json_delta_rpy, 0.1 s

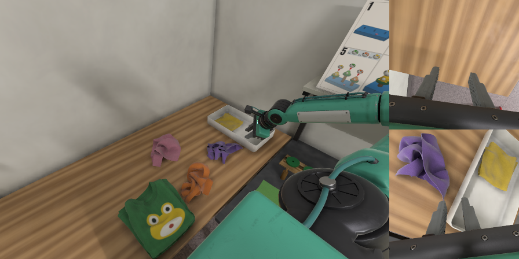R 410 -663 891, 52 -7 -85, 55 -74 40, 25. L 565 323 937, 0 0 -100, -100 -9 0, 50. Base. Head -43 40. Camera 116 -59 1442, 56 -52 -65, -68 -73 0

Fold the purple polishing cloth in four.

{"right": {"position": {"x": -8.3, "y": 3.0, "z": -5.3}, "rotation": {"roll": 1.3, "pitch": -2.5, "yaw": -1.7}}}
